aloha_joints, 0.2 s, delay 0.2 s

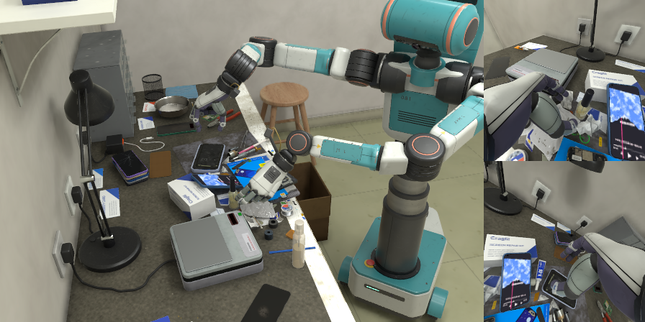R joints 134 86 -110 110 59 -100 82, 466 -532 207, 0 0 -100, 41 -91 0, 50, tips 15 15 122, 23 80 123, 6 80 123, -8 31 78, -18 32 70. L joints 84 -15 -86 68 40 -58 108, 552 -358 73, -6 -62 -78, -99 -3 10, 49, tips 15 -16 122, 24 -80 123, 7 -80 123, -9 -31 78, -18 -32 70. Torso joints 261. Camera 1482 227 909, -70 -45 -55, -51 86 -5
[1.473, -0.258, -1.501, 1.178, 0.690, -1.007, 1.882, 0.53, 0.015, -0.016, 0.122, 0.024, -0.080, 0.123, 0.007, -0.080, 0.123, -0.009, -0.031, 0.078, -0.018, -0.032, 0.070, 2.330, 1.509, -1.918, 1.915, 1.030, -1.743, 1.433, 0.54, 0.015, 0.015, 0.122, 0.023, 0.080, 0.123, 0.006, 0.080, 0.123, -0.008, 0.031, 0.078, -0.018, 0.032, 0.070, 0.261]

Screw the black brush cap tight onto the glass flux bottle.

[1.623, -0.076, -1.503, 1.473, 0.814, -1.104, 1.965, 0.53, 0.015, -0.015, 0.122, 0.024, -0.080, 0.123, 0.007, -0.080, 0.123, -0.008, -0.031, 0.077, -0.018, -0.032, 0.071, 2.333, 1.510, -1.915, 1.915, 1.031, -1.747, 1.431, 0.54, 0.015, 0.015, 0.122, 0.023, 0.080, 0.123, 0.007, 0.080, 0.123, -0.008, 0.031, 0.077, -0.017, 0.032, 0.071, 0.259]
